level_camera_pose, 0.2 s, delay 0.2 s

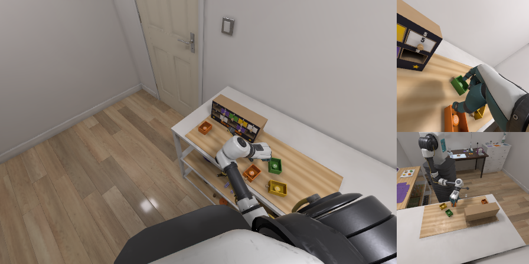R 289 650 366, 30 95 4, 92 -30 25, 42, tips 15 8 124, 15 86 125, 7 44 74, -10 40 66, -22 39 60. Base. Camera 745, 0 78 62, 100 0 0
R572662341530595504592470525042t500500500i500500500m500500500r500500500l500500500 B500500500

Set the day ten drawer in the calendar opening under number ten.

R578664328543589487569476568043m500500499
